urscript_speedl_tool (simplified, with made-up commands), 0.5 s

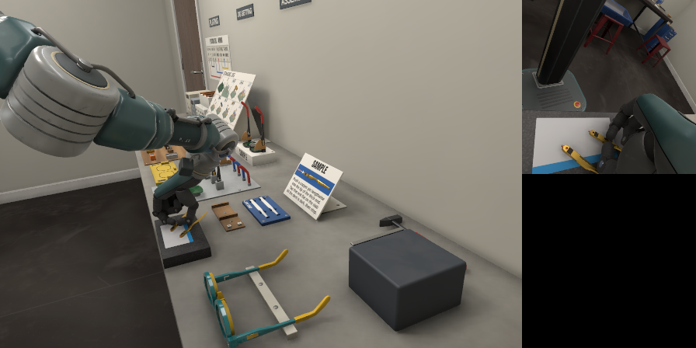R -210 364 688, -1 100 0, -97 -1 24, 0, tips 18 36 106, 19 55 108, 6 44 65, -10 41 58, -21 41 53. Base. Camera 382, -3 35 94, 100 7 0

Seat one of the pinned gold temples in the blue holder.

speedl(in_tool([-0.005, -0.013, -0.032, 0.01, -0.01, 0.15]), a=5)
rq_move(255)
set_thumb([0.000, 0.000, 0.000])
set_index([0.000, 0.000, 0.000])
set_middle([0.000, 0.000, 0.000])
set_ring([0.000, 0.000, 0.000])
set_little([0.000, 0.000, 0.000])
set_base([0.000, 0.000, 0.000])
